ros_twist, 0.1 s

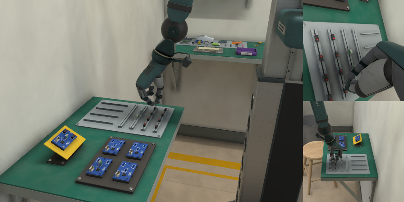R 97 -453 48, -31 15 -94, 47 -84 -29, 0, tips 15 38 124, 16 57 125, 7 44 71. Base. Camera 914 -260 427, -88 -22 -41, -24 97 0

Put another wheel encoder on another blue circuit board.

twist: {linear: {x: 0.014, y: 0.030, z: 0.002}, angular: {x: -0.65, y: -0.94, z: -1.54}}
gripper: {position: 0.000}
thumb: {thumb_x: 0.000, thumb_y: 0.000, thumb_z: 0.000}
index: {index_x: 0.000, index_y: 0.000, index_z: 0.000}
middle: {middle_x: 0.000, middle_y: 0.000, middle_z: 0.000}
cmd_vel: {linear: {x: 0.000, y: 0.000}, angular: {z: 0.00}}
